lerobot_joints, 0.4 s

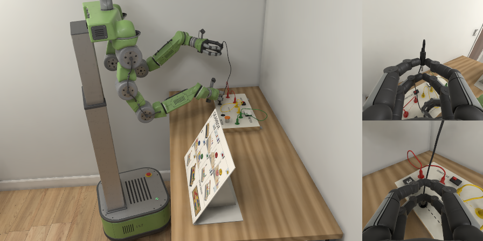R joints -1 -12 26 93 54 -65 67, 605 -64 90, 73 50 -46, 58 -82 2, 0, tips 18 -3 145, 18 6 147, -18 6 145, -18 -2 145. L joints -8 -18 73 73 67 -71 74, 610 -37 359, 66 -73 -17, -74 -67 0, 6, tips 18 10 147, 18 -11 146, -18 -6 146, -18 5 146. Torso joints 681. Base. Camera -102 -1689 980, 23 83 -51, 95 -30 -5
{"right_j1.pos": -1.1, "right_j2.pos": -11.9, "right_j3.pos": 26.1, "right_j4.pos": 93.2, "right_j5.pos": 54.1, "right_j6.pos": -65.3, "right_j7.pos": 67.0, "right_grip.pos": 0, "right_thumb_x.pos": 18.4, "right_thumb_y.pos": -2.6, "right_thumb_z.pos": 145.3, "right_index_x.pos": 18.4, "right_index_y.pos": 5.8, "right_index_z.pos": 146.8, "right_middle_x.pos": -18.4, "right_middle_y.pos": 6.4, "right_middle_z.pos": 145.2, "right_ring_x.pos": -18.4, "right_ring_y.pos": -2.3, "right_ring_z.pos": 145.2, "left_j1.pos": -7.9, "left_j2.pos": -17.9, "left_j3.pos": 73.3, "left_j4.pos": 72.5, "left_j5.pos": 66.5, "left_j6.pos": -71.3, "left_j7.pos": 74.0, "left_grip.pos": 5, "left_thumb_x.pos": 17.9, "left_thumb_y.pos": 10.5, "left_thumb_z.pos": 146.6, "left_index_x.pos": 18.4, "left_index_y.pos": -11.3, "left_index_z.pos": 145.7, "left_middle_x.pos": -18.4, "left_middle_y.pos": -5.5, "left_middle_z.pos": 145.6, "left_ring_x.pos": -18.4, "left_ring_y.pos": 5.3, "left_ring_z.pos": 145.8, "t1.pos": 681.2, "forward.pos": 0.0, "left.pos": 0.0, "turn_left.pos": 0.0}

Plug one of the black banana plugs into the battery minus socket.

{"right_j1.pos": -1.2, "right_j2.pos": -12.9, "right_j3.pos": 26.4, "right_j4.pos": 94.2, "right_j5.pos": 53.8, "right_j6.pos": -65.1, "right_j7.pos": 66.9, "right_grip.pos": 0, "right_thumb_x.pos": 18.4, "right_thumb_y.pos": -8.6, "right_thumb_z.pos": 143.3, "right_index_x.pos": 18.4, "right_index_y.pos": 3.8, "right_index_z.pos": 141.8, "right_middle_x.pos": -18.4, "right_middle_y.pos": 5.4, "right_middle_z.pos": 142.2, "right_ring_x.pos": -18.4, "right_ring_y.pos": -4.3, "right_ring_z.pos": 142.2, "left_j1.pos": -8.0, "left_j2.pos": -17.8, "left_j3.pos": 73.4, "left_j4.pos": 72.4, "left_j5.pos": 66.5, "left_j6.pos": -71.4, "left_j7.pos": 74.1, "left_grip.pos": 0, "left_thumb_x.pos": 18.8, "left_thumb_y.pos": -1.5, "left_thumb_z.pos": 141.6, "left_index_x.pos": 17.4, "left_index_y.pos": 3.7, "left_index_z.pos": 139.7, "left_middle_x.pos": -18.4, "left_middle_y.pos": 9.4, "left_middle_z.pos": 137.9, "left_ring_x.pos": -18.4, "left_ring_y.pos": -10.3, "left_ring_z.pos": 137.9, "t1.pos": 680.4, "forward.pos": 0.2, "left.pos": 0.0, "turn_left.pos": 0.0}
